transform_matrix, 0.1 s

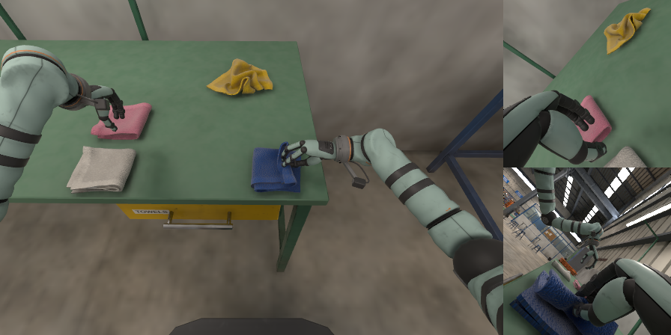R 518 -88 863, 3 72 -70, 3 70 72, 4, tips 11 28 104, 18 44 106, 2 45 105. L 581 319 945, 0 0 -100, -100 0 0, 28, tips 13 -19 105, 18 -60 105, 3 -60 105. Base. Head 0 45. Camera 149 0 1341, 60 0 -80, 0 -100 0
right matrix: -0.999 0.032 0.033 0.518 0.046 0.697 0.716 -0.088 0.000 0.716 -0.698 0.863; gripper: 0.004; thumb: 0.011 0.028 0.104; index: 0.018 0.044 0.106; middle: 0.002 0.045 0.105
left matrix: -0.001 -1.000 -0.003 0.581 -1.000 0.001 0.001 0.319 -0.001 0.003 -1.000 0.945; gripper: 0.028; thumb: 0.013 -0.019 0.105; index: 0.018 -0.060 0.105; middle: 0.003 -0.060 0.105
base: 0.000 0.000 0.000
head: 0.000 0.784

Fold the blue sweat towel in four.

right matrix: -0.999 0.032 0.032 0.518 0.045 0.696 0.716 -0.088 0.001 0.717 -0.697 0.863; gripper: 0.021; thumb: 0.009 0.016 0.104; index: 0.017 0.051 0.107; middle: 0.004 0.054 0.106
left matrix: -0.001 -1.000 -0.003 0.581 -1.000 0.001 0.000 0.319 0.000 0.003 -1.000 0.945; middle: 0.004 -0.060 0.106
head: 0.000 0.787
